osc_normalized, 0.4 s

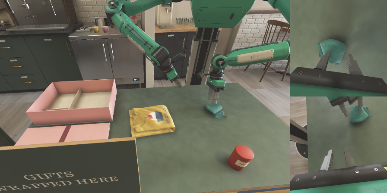R 440 -176 120, -17 55 -82, 96 29 -1, 30. L 466 11 56, 27 5 -96, -94 -18 -28, 47. Base. Camera 1126 -215 541, -77 -18 -61, -22 98 -2

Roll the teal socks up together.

[0.000, 0.000, 0.000, 0.000, 0.000, 0.000, 0.46, -0.002, 0.001, -0.154, -0.006, -0.014, 0.002, 0.14, 0.000, 0.000, 0.000]
